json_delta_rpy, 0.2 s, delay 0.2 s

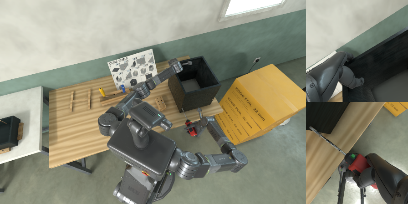R 352 -155 821, -54 67 -50, 45 -27 -85, 0, tips 19 38 119, 20 51 121, 6 31 98, -10 37 110, -24 47 100. L 743 121 1022, 28 -1 -96, -74 -63 -21, 50, tips 15 -16 124, 21 -82 125, 5 -80 125, -12 -80 122, -27 -81 109. Base. Camera -169 -157 2033, 45 25 -86, 46 -89 -2

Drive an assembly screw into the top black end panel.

{"right": {"position": {"x": 0.9, "y": 0.6, "z": 0.6}}, "left": {"position": {"x": -1.0, "y": -0.5, "z": -0.2}, "grip": 0.37, "index": {"index_x": 0.0, "index_y": 1.4, "index_z": -0.2}}}
